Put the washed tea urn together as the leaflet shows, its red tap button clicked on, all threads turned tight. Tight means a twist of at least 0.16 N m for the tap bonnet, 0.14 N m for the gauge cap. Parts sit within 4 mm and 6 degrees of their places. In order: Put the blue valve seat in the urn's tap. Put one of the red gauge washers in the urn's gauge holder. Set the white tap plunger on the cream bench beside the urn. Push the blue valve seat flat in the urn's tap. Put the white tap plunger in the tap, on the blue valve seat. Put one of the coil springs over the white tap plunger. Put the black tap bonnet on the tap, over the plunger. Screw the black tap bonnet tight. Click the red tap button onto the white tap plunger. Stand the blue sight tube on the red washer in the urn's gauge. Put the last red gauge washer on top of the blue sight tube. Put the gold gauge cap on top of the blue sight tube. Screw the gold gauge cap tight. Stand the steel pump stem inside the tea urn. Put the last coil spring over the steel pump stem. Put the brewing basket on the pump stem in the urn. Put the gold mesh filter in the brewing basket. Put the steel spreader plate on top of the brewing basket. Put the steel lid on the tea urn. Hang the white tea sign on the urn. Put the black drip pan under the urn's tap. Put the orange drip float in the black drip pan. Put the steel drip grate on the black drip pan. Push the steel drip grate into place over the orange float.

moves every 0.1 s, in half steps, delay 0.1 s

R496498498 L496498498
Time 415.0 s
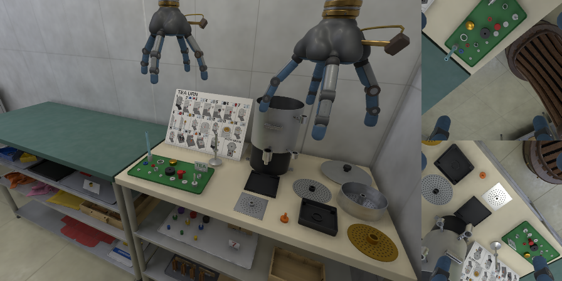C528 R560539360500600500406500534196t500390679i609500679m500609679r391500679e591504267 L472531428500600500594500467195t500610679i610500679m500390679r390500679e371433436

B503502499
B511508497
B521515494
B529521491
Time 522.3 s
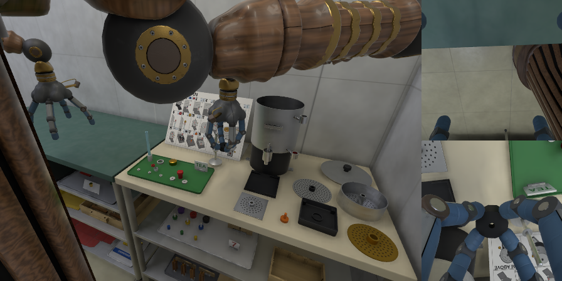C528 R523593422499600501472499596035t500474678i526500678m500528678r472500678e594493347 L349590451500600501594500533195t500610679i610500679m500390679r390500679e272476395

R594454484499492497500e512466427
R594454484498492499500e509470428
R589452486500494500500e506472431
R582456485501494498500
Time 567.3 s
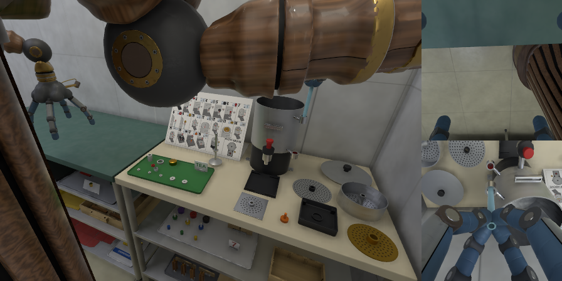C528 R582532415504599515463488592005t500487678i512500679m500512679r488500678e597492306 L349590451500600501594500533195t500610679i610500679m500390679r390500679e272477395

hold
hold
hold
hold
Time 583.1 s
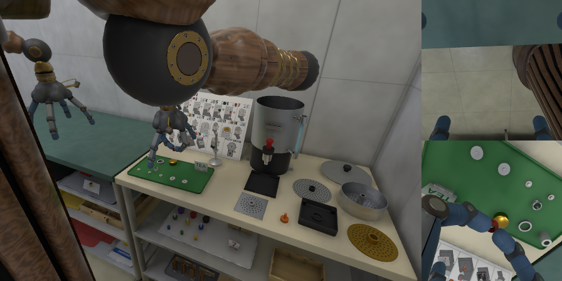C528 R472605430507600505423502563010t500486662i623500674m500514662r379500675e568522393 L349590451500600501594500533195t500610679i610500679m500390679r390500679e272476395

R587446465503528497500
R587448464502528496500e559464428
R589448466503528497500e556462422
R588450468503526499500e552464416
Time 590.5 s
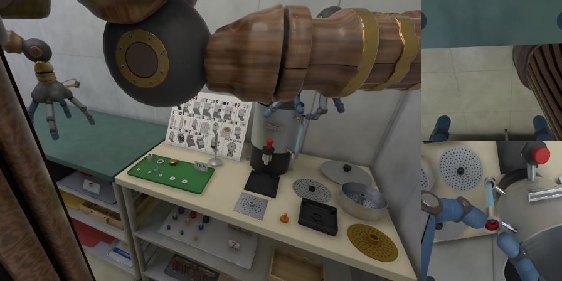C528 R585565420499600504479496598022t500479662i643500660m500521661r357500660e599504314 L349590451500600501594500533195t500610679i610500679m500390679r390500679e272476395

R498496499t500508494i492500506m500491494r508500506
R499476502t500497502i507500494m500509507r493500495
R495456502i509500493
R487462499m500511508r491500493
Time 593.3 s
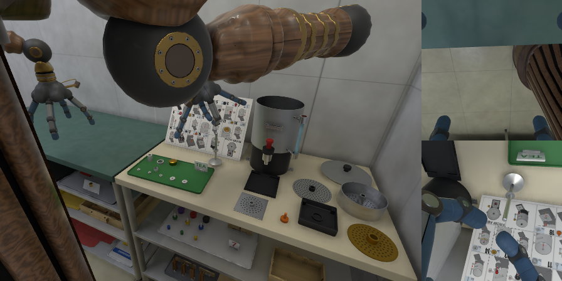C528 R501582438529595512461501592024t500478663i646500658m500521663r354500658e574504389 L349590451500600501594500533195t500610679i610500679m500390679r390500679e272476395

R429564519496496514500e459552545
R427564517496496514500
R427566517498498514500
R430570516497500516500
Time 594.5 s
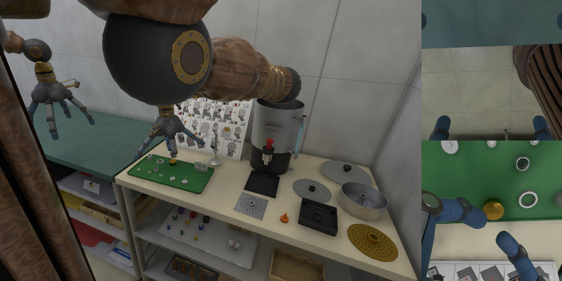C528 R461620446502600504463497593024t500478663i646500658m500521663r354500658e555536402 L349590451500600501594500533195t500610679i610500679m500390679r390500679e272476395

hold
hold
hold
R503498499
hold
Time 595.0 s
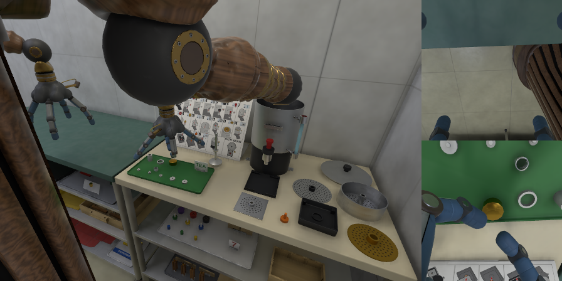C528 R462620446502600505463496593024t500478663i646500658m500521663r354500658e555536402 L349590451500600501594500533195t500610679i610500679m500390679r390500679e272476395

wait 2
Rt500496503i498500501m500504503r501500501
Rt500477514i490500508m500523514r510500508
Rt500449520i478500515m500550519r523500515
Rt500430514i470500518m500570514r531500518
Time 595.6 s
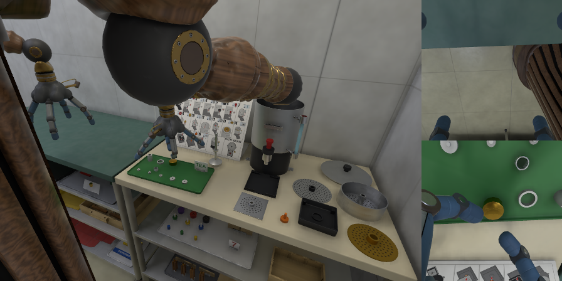C528 R462620446502600505463496593066t500456677i637500665m500542676r364500665e555536402 L349590451500600501594500533195t500610679i610500679m500390679r390500679e272476395

Rt500439503i473500514m500563503r527500513
Rt500459496m500545496r516500507
hold
hold
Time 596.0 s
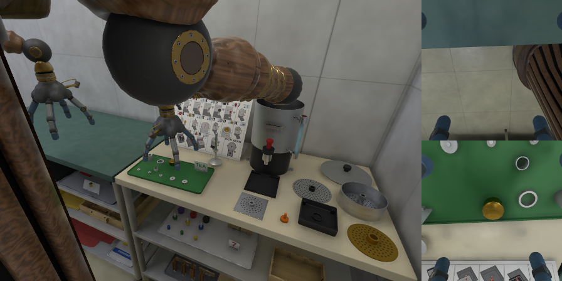C528 R462620446502600505463496593196t500392679i611500678m500607679r389500678e555536402 L349590451500600501594500533195t500610679i610500679m500390679r390500679e272476395

hold
Rt500511502i490500502m500490502r510500502
Rt500540509i474500507m500474507r526500507
Rt500542508i474500506m500474506r526500506
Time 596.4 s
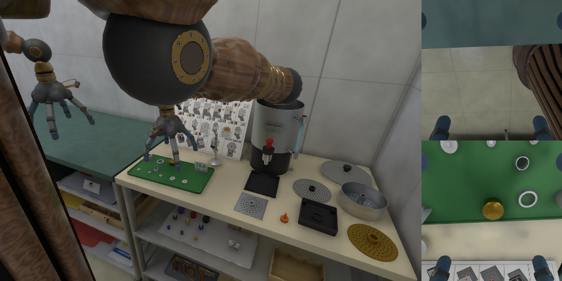C528 R462620446502600505463496593177t500403682i601500681m500600681r399500681e555536402 L349590451500600501594500533195t500610679i610500679m500390679r390500679e272476395

Rt500542504i474500504m500474504r526500504
Rt500531499i473500502m500473502r527500502
Rt500523497i474500500m500474500r526500500
Rt500517495i474500498m500474498r526500498
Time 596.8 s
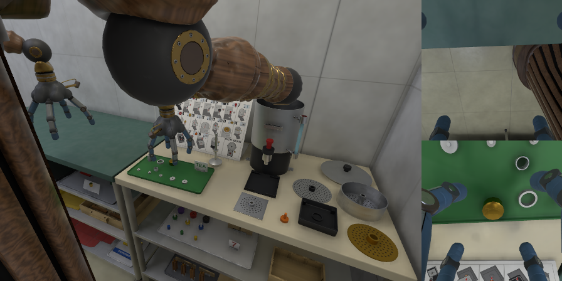C528 R462620446502600505463496593097t500451686i568500685m500567686r432500685e555536402 L349590451500600501594500533195t500610679i610500679m500390679r390500679e272476395

Rt500514493i474500496m500474496r526500496
Ri475500495m500477495r524500495
Ri482500495m500483495r518500495
Ri490500497r510500497
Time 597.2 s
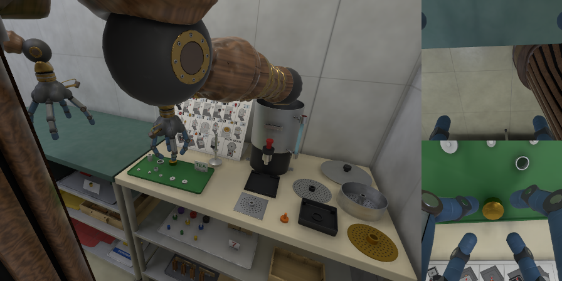C528 R462620446502600505463496593055t500465679i539500680m500539681r461500680e555536402 L349590451500600501594500533195t500610679i610500679m500390679r390500679e272476395

hold
R501502498m500498499
R500522500t500505498i493500497m500492497r507500497
R500542500t500501500i498500500m500498500r501500500
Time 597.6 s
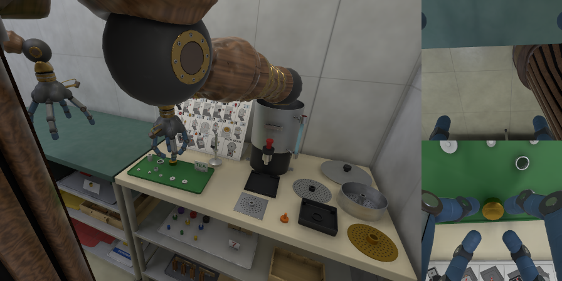C528 R462622447502600505463496593049t500466679i534500679m500534678r466500679e555537402 L349590451500600501594500533195t500610679i610500679m500390679r390500679e272476395

R500548500t500506498i492500497m500492497r508500497
R500542500t500498501i502500501m500503501r498500501
R501524498
Rt500497501
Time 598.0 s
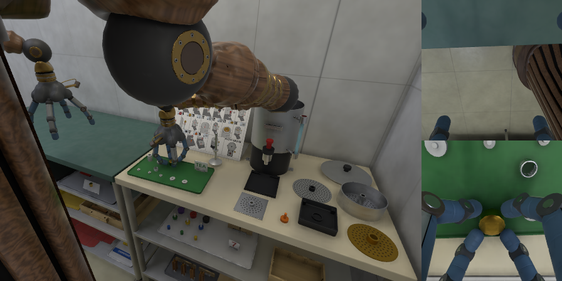C528 R461631447502600504463497593045t500467678i532500678m500532678r468500678e553542401 L349590451500600501594500533195t500610679i610500679m500390679r390500679e272476395

Rm500502501
hold
R501500498t500502500i498500500m500498500r502500500
Rt500505500i496500500m500496500r504500500
Rm500495500
Rt500505500i496500500m500496500r504500500
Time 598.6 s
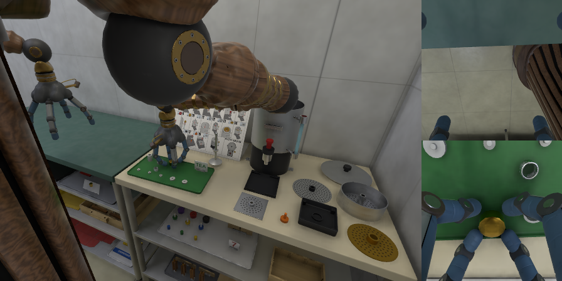C528 R461631447502600505463497593042t500470679i530500678m500531679r470500679e553542401 L349590451500600501594500533195t500610679i610500679m500390679r390500679e272476395

Rt500505500i496500500m500495500r504500500
Rt500505500i496500500m499500500r499500500
Rt500505500i496500500m500501500r499500500
Rt500505500i496500500
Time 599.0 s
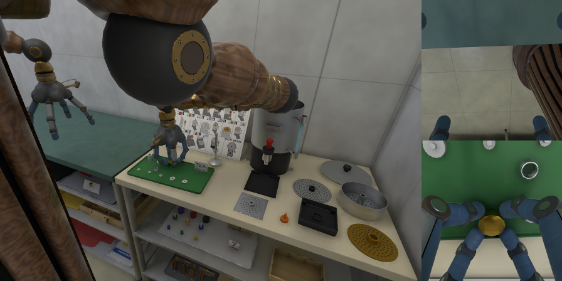C528 R461631447502600504463497593035t500475679i526500679m500529679r470500679e553542401 L349590451500600501594500533195t500610679i610500679m500390679r390500679e272476395

Rt500505500i496500500
Rt500500499i495500500
Rt500503498i496500498m500495498r504500498
Rt500509495i489500494m500486494r513500494
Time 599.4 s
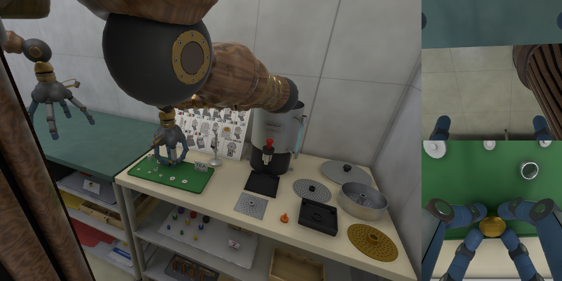C528 R461631447502600505463497593034t500477679i523500679m500530679r470500679e553542401 L349590451500600501594500533195t500610679i610500679m500390679r390500679e272476395

Rt500511495i487500492m500483492r516500493
Ri487500493
hold
Rm499485493
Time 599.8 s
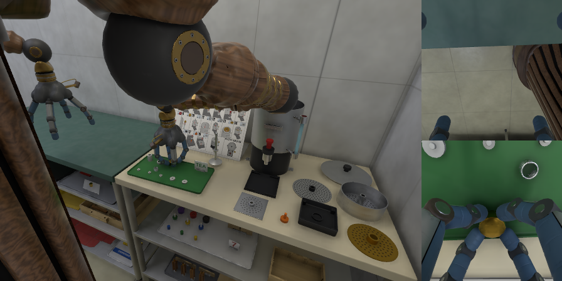C528 R461631447502600505463496593030t500479678i522500678m500529678r472500678e553542401 L349590451500600501594500533195t500610679i610500679m500390679r390500679e272476395

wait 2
R503474497e504480506
R509448495
R531434489t500510495i487501493m499484493r515500493
R556432481t500511494i486501492m499483492r516500492
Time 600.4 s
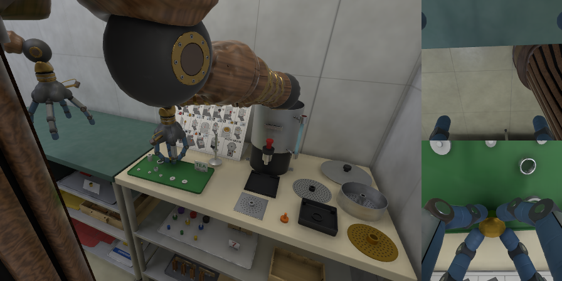C528 R463624447502600505463496593030t500479678i522500678m500529678r472500678e557537400 L349590451500600501594500533195t500610679i610500679m500390679r390500679e272476395

R576436476t500512494i484501491m499481491r518500491e563456455
R585442474500500500500t500514493i482500490m499478489r520500490e567454446
R588446473e565456441
R588446473501500498500
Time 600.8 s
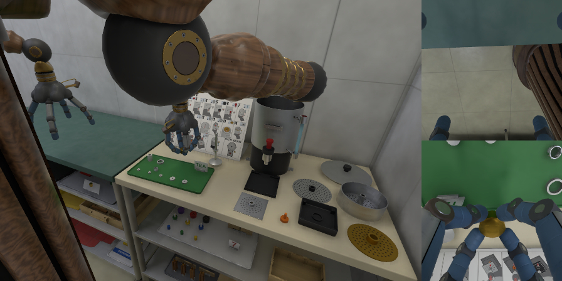C528 R480610441502600506463495593030t500479678i522500677m500528678r472500678e572527387 L349590451500600501594500533195t500610679i610500679m500390679r390500679e272476395

R588444473
R588444473
R588444473e549456427
R588444473e546456424
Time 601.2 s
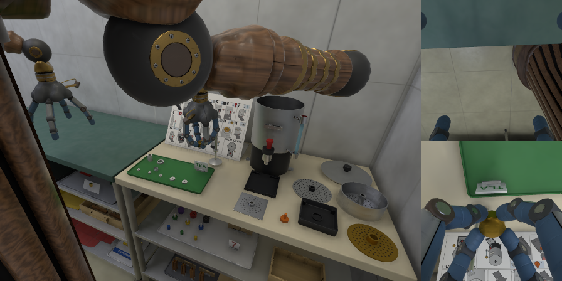C528 R499598436502600506463495593030t500479678i522500677m500528678r472500678e585518370 L349590451500600501594500533195t500610679i610500679m500390679r390500679e272476395

R588442473e540462422
R588444473e537458420
R587444474
R587442474
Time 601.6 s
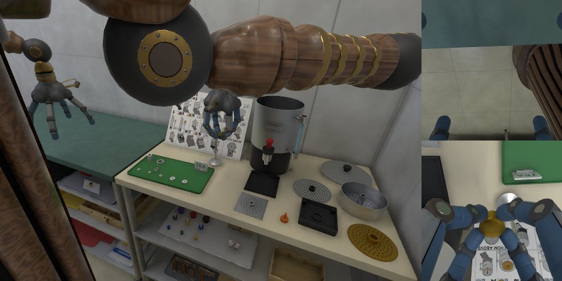C528 R519586430502600506463495593030t500479678i522500677m500528678r472500678e594509351 L349591451500600501594500533195t500610679i610500679m500390679r390500679e272477395

R589442475
R589444475e517466425
R588444477e512466427
R587446479501500498500e508468431
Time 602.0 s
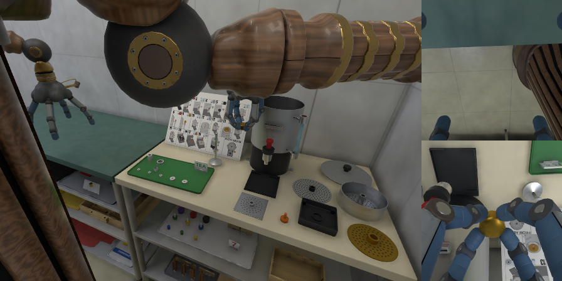C528 R539572425502600506463495593030t500479678i522500677m500528678r472500678e598502333 L349590451500600501594500533195t500610679i610500679m500390679r390500679e272476395

R587446479
R590442482
R592448483
R591448487498500499500e500474461
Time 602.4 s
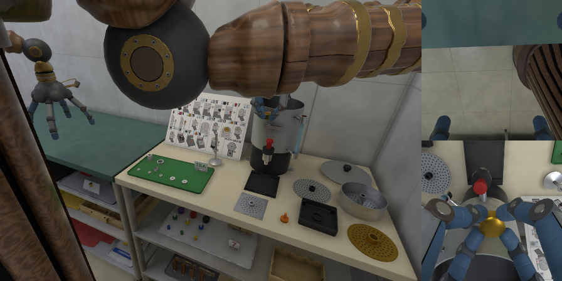C528 R559560421502600507463495593030t500479678i522500677m500528678r472500678e598498319 L349590451500600501594500533195t500610679i610500679m500390679r390500679e272477395

R591448491i482501490m498478489r520501490e498470469
R587454494498500499500e498480480
R572474494e498492488
R554494495
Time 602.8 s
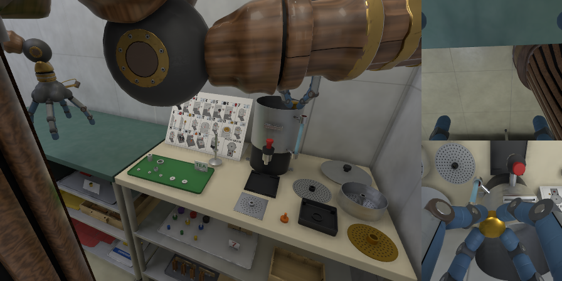C528 R578550419501600505462496593030t500479678i522500677m500528678r472500678e598493313 L349590451500600501594500533195t500610679i610500679m500390679r390500679e272476395

R532518496
R512530498
R503520499
R498506499
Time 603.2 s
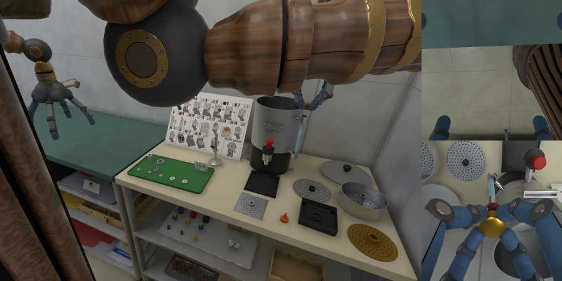C528 R585554419502600505462496593030t500479678i522500677m500528678r472500678e598496312 L349590451500600501594500533195t500610679i610500679m500390679r390500679e272476395

hold
hold
hold
hold
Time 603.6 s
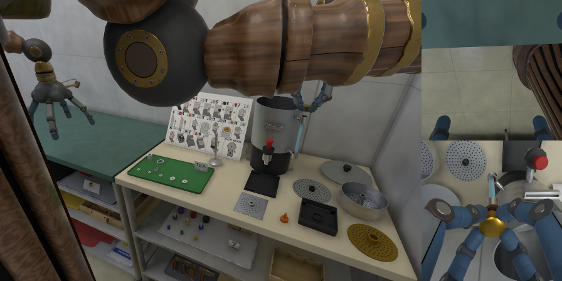C528 R584555419502600505463496593030t500479678i522500677m500528678r472500678e598496312 L349590451500600501594500533195t500610679i610500679m500390679r390500679e272476395

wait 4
R497510497
R496522494499502502500
R498524495
R499518497500500500500e500504504
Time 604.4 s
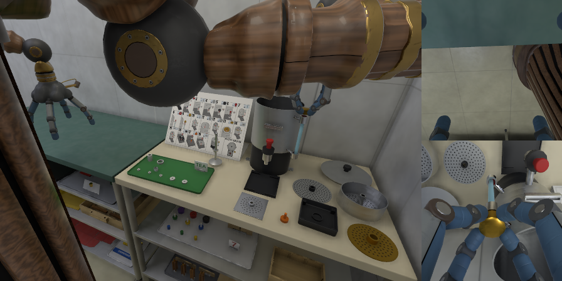C528 R584558419501600505463496593030t500479678i522500677m500528678r472500678e598499312 L349590451500600501594500533195t500610679i610500679m500390679r390500679e272476395

R499510497
hold
hold
Rt500508496i489502495m498485493r514501494
Rt500506497i492501496m498488495r511501495
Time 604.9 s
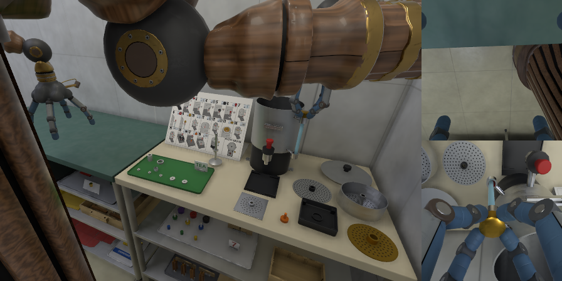C528 R584560419502600505463496593030t500480678i521500677m500529678r472500678e598499312 L349590451500600501594500533195t500610679i610500679m500390679r390500679e272476395

Rt500502499i497500499m499496499r504500499
Rt500499500i500499500m501500500r500500499
Rt500499500i501500500m500501500r499500500
Rt500498499i502500499m500501499r499500499
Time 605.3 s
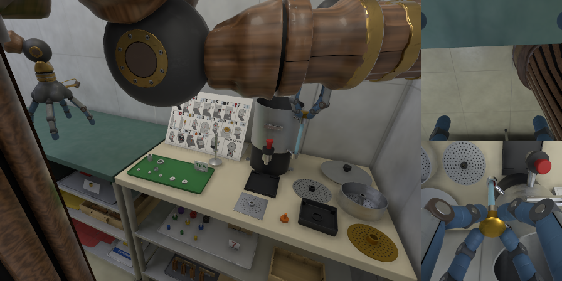C528 R584560419502600505463496593033t500478679i523500678m500531679r470500679e598499312 L349590451500600501594500533195t500610679i610500679m500390679r390500679e272476395

Ri502500499m500501499r498500499
Rt500494500i505500500m500504499r496500500
Rt500493501i506500501m500505500r495500501
Rt500494501m500504500r497500501
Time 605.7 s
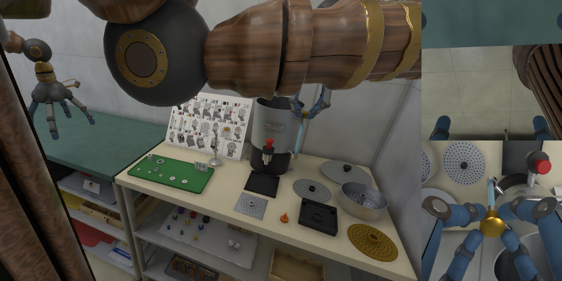C528 R584560418502600505463496593040t500474678i526500678m500533678r468500678e598499312 L349590451500600501594500533195t500610679i610500679m500390679r390500679e272476395

Ri504500501m500500501r500500501
Rt500498500m500497500r502500500
Rt500499500m500496500r503500500
Rm500496500
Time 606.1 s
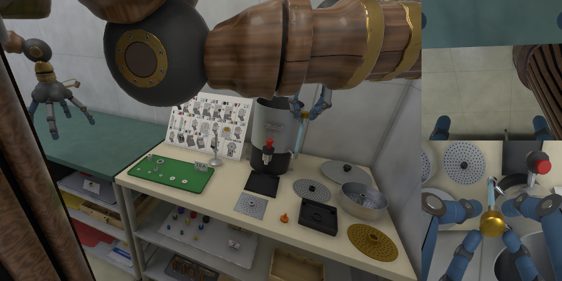C528 R584560419502600505463496593044t500469679i531500679m500533679r468500679e598499312 L349590451500600501594500533195t500610679i610500679m500390679r390500679e272476395

hold
hold
R498500499508510501500t500497500i503500500m500502500r497500500
R496502498514518504500t500491500i509500500m500509500r492500500
R495506491517522505500t500486500i514500500m500514500r486500500
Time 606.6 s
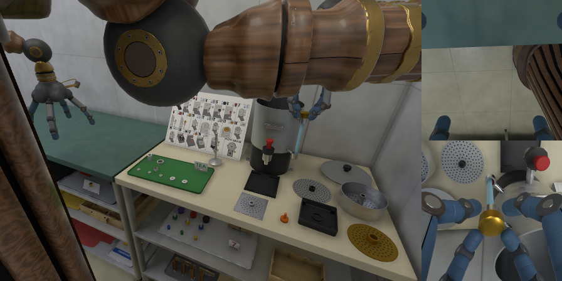C528 R584560419501600510470491595048t500466679i533500679m500534679r466500679e598501309 L349590451500600501594500533195t500610679i610500679m500390679r390500679e272476395

R495508487519522506500t500486500i514500500m500514500r486500500
R493510486517522505500
R490510487517522505500t500496500m500506500
R486514487518522503500m500505500e491532455
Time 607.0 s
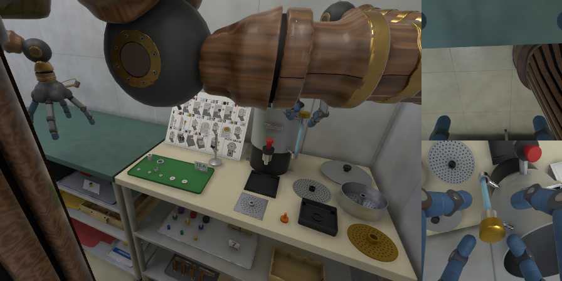C528 R582563417500597523487477596074t500452679i547500679m500545679r453500679e597509298 L349590451500600501594500533195t500610679i610500679m500390679r390500679e272476395

R481516483518522503500e489532450
R482512481517520505500m500503500
R489510480517518505500
R512504481510512502500m500499500
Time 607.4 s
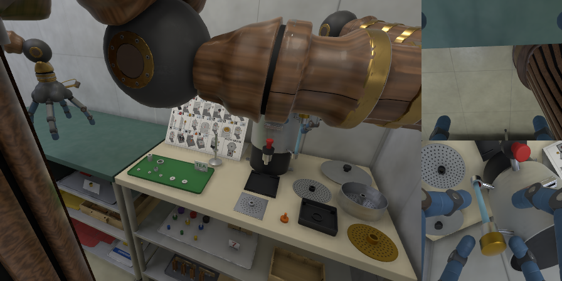C528 R579566414502593536504464593078t500452679i547500679m500549679r452500679e594517287 L349590451500600501594500533195t500610679i610500679m500390679r390500679e272476395

R533502484504504502500
R533500484
R527500479m495494499
R522500475m494489498e493494480
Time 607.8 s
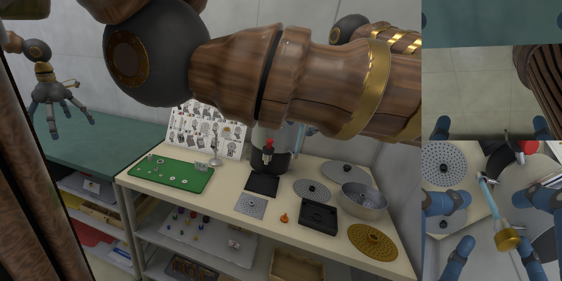C528 R584566412502593538505462593088t500452679i547500679m505559681r452500679e592519282 L349590451500600501594500533195t500610679i610500679m500390679r390500679e272476395

R520498469m494484497
R511498464m494479496
R497498462m500476495
R477500466m502478494
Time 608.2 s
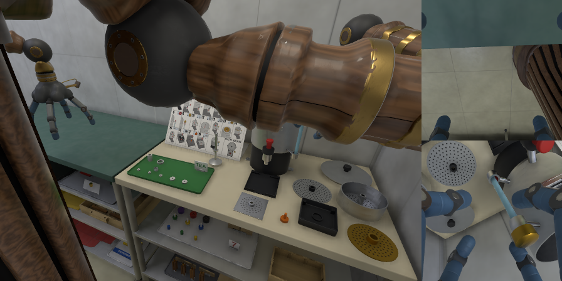C528 R588566405502593538506462592077t500452679i547500679m492549679r452500679e590519276 L350590451500600501594500533195t500610679i610500679m500390679r390500679e272476395

R463500480m503486496
R463500499m504494498
R468500514m505506502
R481500524m504511503
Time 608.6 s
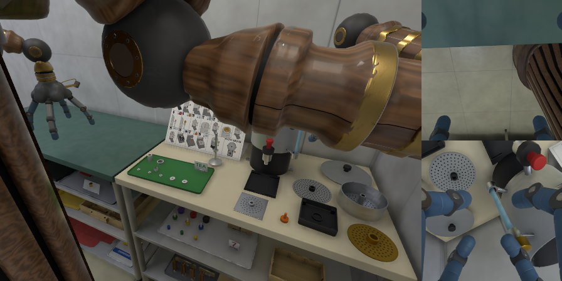C528 R580566404502593538506462592062t500452679i547500679m497534674r452500679e590519276 L349590451500600501594500533195t500610679i610500679m500390679r390500679e272476395

R494500530m504516505e514492539
R510500528m501519506e512492533
R521502522m497519505e508494521
R524502510m496516504
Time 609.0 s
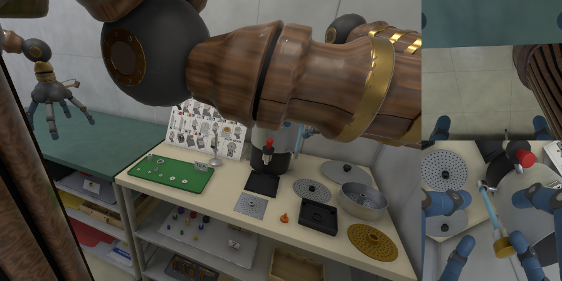C528 R580566410502593538505462593076t500452679i547500679m510547679r452500679e592518281 L349590451500600501594500533195t500610679i610500679m500390679r390500679e272476396

R526500500m492510502
R524498495m491504501
R522498490m490498500
R522498483m490492499
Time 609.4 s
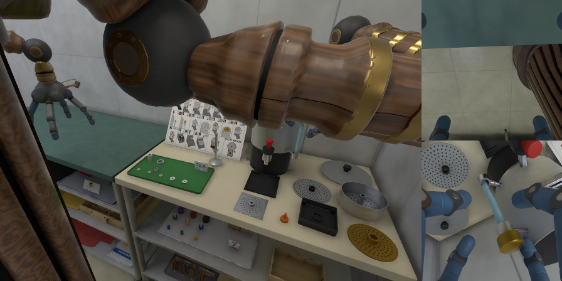C528 R584567411501593537505463593092t500452679i547500679m505564682r452500679e592519282 L349590451500600501594500533195t500610679i610500679m500390679r390500679e272476395

R521498476m490486497
R512498468m491481496
R499498462m496478495
R481498468m502479496
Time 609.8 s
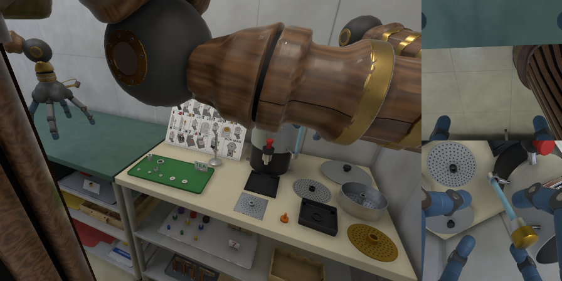C528 R587567405502593537506463593082t500452679i547500679m490553679r452500679e590520276 L349590451500600501594500533195t500610679i610500679m500390679r390500679e272476395

R466498479m506485497
R462500497m507492499e502492505
R467500516m507498500
R479500528m507503501
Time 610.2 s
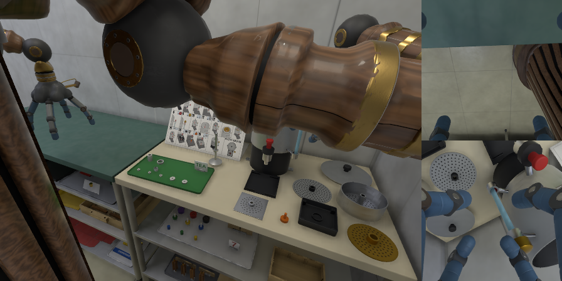C528 R580566404502593538506462592063t500452679i547500679m494534674r452500679e590519275 L349590451500600501594500533195t500610679i610500679m500390679r390500679e272476395

R493502532m504509503
R508504527m503515505
R519504521m499518506
R526502511m497520507
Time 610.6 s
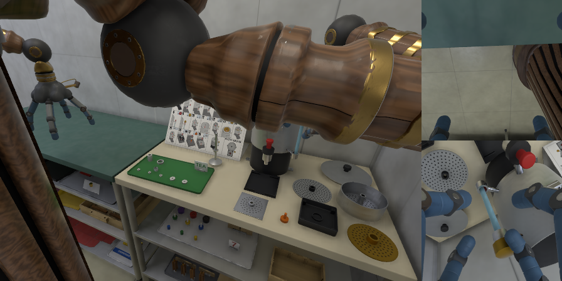C528 R580567410502593538505462592067t500452679i547500679m509538676r452500679e592519281 L349590451500600501594500533195t500610679i610500679m500390679r390500679e272477396

R527502503m491517505
R526500496m488511503
R526498490m486504500
R529498482m487496499
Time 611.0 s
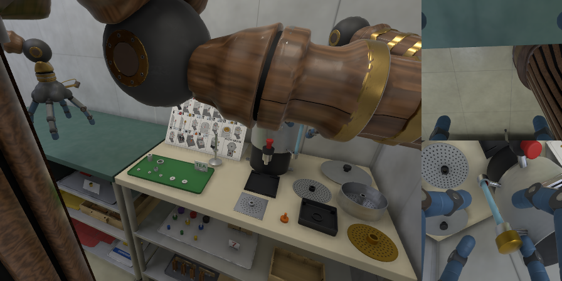C528 R584567411501593537504463593091t500452679i547500679m504563682r452500679e592519282 L349590451500600501594500533195t500610679i610500679m500390679r390500679e272476395

R530498476m490489498e493494480
R513498469m495484497
R491498466m499484497
R475498472m500487497
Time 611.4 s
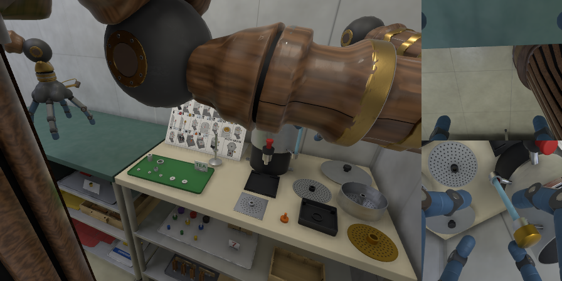C528 R588567405502593537506463593081t500452679i547500679m491553679r452500679e590519276 L349590451500600501594500533195t500610679i610500679m500390679r390500679e272476395

R465498485m506490498
R461500499m509494499
R464500513m511499500
R471502527m511504502
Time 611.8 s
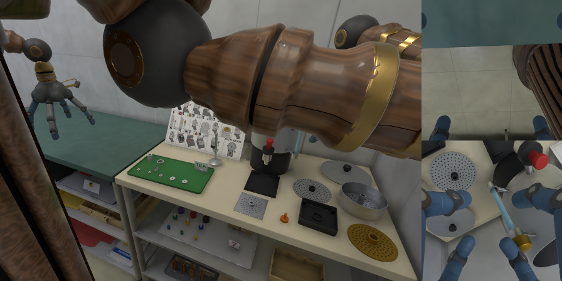C528 R581567404502592538506462592065t500452679i547500679m493536675r452500679e590520275 L349590451500600501594500533195t500610679i610500679m500390679r390500679e272476395

R481502533m506509503
R492504523m505513505
R499502508m501514504
Rm500511503
